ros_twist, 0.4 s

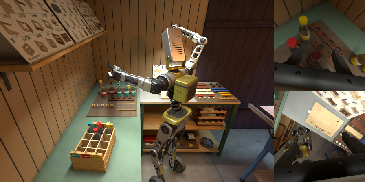R 301 -356 509, 0 0 -100, 0 -100 0, 110. L 712 138 219, 67 -10 -73, -16 -99 0, 66. Base. Camera -536 997 826, 63 -63 -45, -71 -71 0

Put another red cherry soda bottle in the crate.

right_twist: {linear: {x: 0.000, y: 0.000, z: 0.000}, angular: {x: 0.00, y: 0.00, z: 0.00}}
right_gripper: {position: 0.110}
left_twist: {linear: {x: -0.013, y: 0.005, z: -0.058}, angular: {x: 0.00, y: 0.00, z: 0.00}}
left_gripper: {position: 0.046}
cmd_vel: {linear: {x: 0.000, y: 0.000}, angular: {z: 0.000}}
